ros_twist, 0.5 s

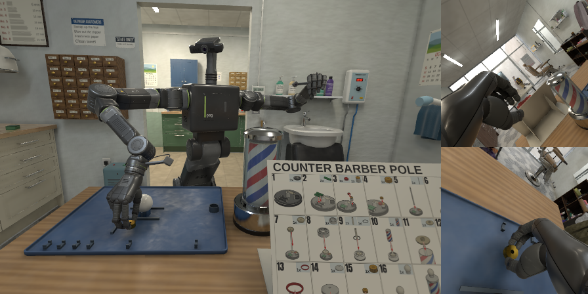R 476 -474 40, -1 0 -100, 77 -63 0, 22, tips 15 29 124, 24 67 125, 6 66 125, -10 41 58, -21 41 52. L 442 267 427, 48 -51 -71, -39 60 -69, 16, tips 15 -31 124, 21 -62 125, 4 -62 126, -12 -62 122, -28 -65 109. Base. Camera 1103 -502 397, -87 45 -22, 45 89 2

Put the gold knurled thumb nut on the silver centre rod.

right_twist: {linear: {x: 0.016, y: 0.057, z: 0.198}, angular: {x: 0.00, y: -0.01, z: 0.33}}
right_gripper: {position: 0.007}
right_thumb: {thumb_x: 0.000, thumb_y: 0.000, thumb_z: 0.000}
right_index: {index_x: 0.000, index_y: 0.000, index_z: 0.000}
right_middle: {middle_x: 0.000, middle_y: 0.000, middle_z: 0.000}
right_ring: {ring_x: 0.001, ring_y: 0.003, ring_z: -0.003}
right_little: {little_x: 0.000, little_y: 0.000, little_z: 0.000}
left_twist: {linear: {x: 0.000, y: 0.000, z: 0.000}, angular: {x: 0.00, y: 0.00, z: 0.00}}
left_gripper: {position: 0.016}
left_thumb: {thumb_x: 0.000, thumb_y: 0.000, thumb_z: 0.000}
left_index: {index_x: 0.000, index_y: 0.000, index_z: 0.000}
left_middle: {middle_x: 0.000, middle_y: 0.000, middle_z: 0.000}
left_ring: {ring_x: 0.000, ring_y: 0.000, ring_z: 0.000}
left_little: {little_x: 0.000, little_y: 0.000, little_z: 0.000}
cmd_vel: {linear: {x: 0.000, y: 0.000}, angular: {z: 0.000}}
